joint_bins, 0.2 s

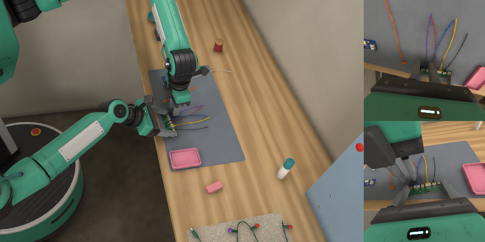R joints 73 -2 -90 83 -149 44 53, 613 292 16, 52 66 -54, 79 -62 0, 85. L joints 112 52 -124 97 -77 72 91, 603 346 27, -1 -1 -100, 79 -62 0, 22. Torso joints 503. Camera 921 -278 870, -25 56 -79, 84 53 10

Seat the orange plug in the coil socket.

128 128 128 128 128 128 128 197 132 134 127 135 127 129 146 60 128
